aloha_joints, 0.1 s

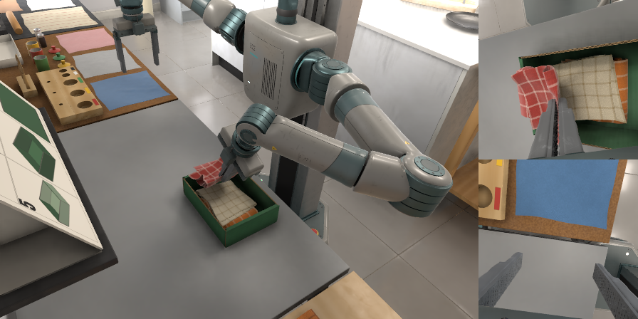R joints 136 62 -117 129 115 -89 -28, 424 -322 963, -1 0 -100, -100 0 1, 110. L joints 88 73 -78 132 110 -75 60, 427 254 883, 1 -45 -90, -1 90 -45, 4. Torso joints 549. Base. Camera 826 875 1549, -45 -63 -64, -83 55 4
[1.542, 1.274, -1.365, 2.308, 1.913, -1.306, 1.041, 0.03, 2.369, 1.089, -2.038, 2.256, 2.006, -1.554, -0.493, 0.86, 0.549, 0.000, 0.000, 0.000]

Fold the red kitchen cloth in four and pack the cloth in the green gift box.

[1.477, 1.350, -1.376, 2.275, 1.934, -1.248, 0.902, 0.05, 2.369, 1.088, -2.039, 2.256, 2.005, -1.554, -0.492, 0.86, 0.549, 0.000, 0.000, 0.000]
